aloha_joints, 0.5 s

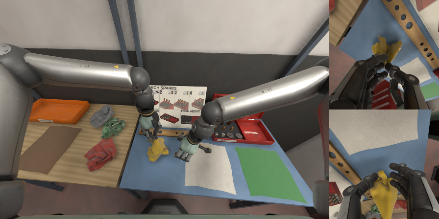R joints 111 33 -125 133 -49 -6 21, 384 -89 112, 6 21 -98, -95 30 1, 26, tips 0 -23 145, 23 21 146, 0 21 147, -23 21 146. L joints 109 24 -108 113 -70 19 -55, 439 59 185, -11 -8 -99, 59 -81 0, 0, tips 0 11 144, 23 -1 145, 0 -7 148, -23 4 145. Torso joints 792. Base. Head 0 45. Camera 137 0 671, 70 0 -71, 0 -100 0
[1.911, 0.426, -1.877, 1.966, -1.221, 0.336, -0.964, 0.00, 0.000, 0.011, 0.144, 0.023, -0.001, 0.145, 0.000, -0.007, 0.148, -0.023, 0.004, 0.145, 1.943, 0.570, -2.178, 2.324, -0.863, -0.109, 0.375, 0.21, 0.000, -0.023, 0.145, 0.023, 0.021, 0.146, 0.000, 0.021, 0.147, -0.023, 0.021, 0.146, 0.792, 0.000, 0.000, 0.000, 0.000, 0.785]

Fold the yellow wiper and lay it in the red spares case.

[2.080, 0.414, -1.889, 2.019, -1.221, 0.469, -1.085, 0.00, 0.000, 0.005, 0.142, 0.023, -0.001, 0.146, 0.000, -0.001, 0.146, -0.023, 0.003, 0.145, 1.978, 0.717, -2.175, 2.394, -0.800, -0.093, 0.220, 0.21, 0.000, -0.023, 0.145, 0.023, 0.021, 0.146, 0.000, 0.021, 0.147, -0.023, 0.021, 0.146, 0.794, 0.000, 0.000, 0.000, 0.000, 0.785]
